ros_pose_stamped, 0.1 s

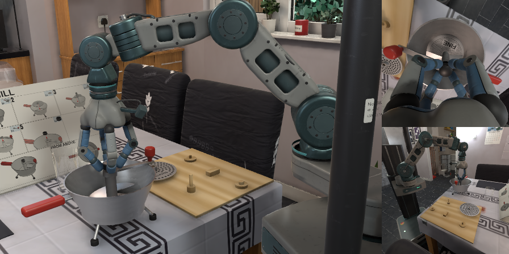R 421 445 160, 0 0 -100, -2 100 0, 25, tips 0 -21 156, 22 0 157, 0 23 157, -22 0 157. Camera -532 543 550, 91 -28 -31, -31 -95 -3
pose: {position: {x: 0.4206, y: 0.4454, z: 0.1599}, orientation: {x: -0.009, y: 1.000, z: 0.001, w: 0.001}}
gripper: {position: 0.0251}
thumb: {thumb_x: 0.0000, thumb_y: -0.0214, thumb_z: 0.1564}
index: {index_x: 0.0221, index_y: 0.0000, index_z: 0.1571}
middle: {middle_x: 0.0000, middle_y: 0.0227, middle_z: 0.1572}
ring: {ring_x: -0.0220, ring_y: 0.0000, ring_z: 0.1571}

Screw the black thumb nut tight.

pose: {position: {x: 0.4213, y: 0.4463, z: 0.1598}, orientation: {x: 0.224, y: 0.974, z: 0.001, w: 0.001}}
gripper: {position: 0.0101}
thumb: {thumb_x: 0.0000, thumb_y: -0.0062, thumb_z: 0.1485}
index: {index_x: -0.0049, index_y: 0.0000, index_z: 0.1425}
middle: {middle_x: 0.0000, middle_y: -0.0050, middle_z: 0.1415}
ring: {ring_x: 0.0040, ring_y: 0.0000, ring_z: 0.1425}
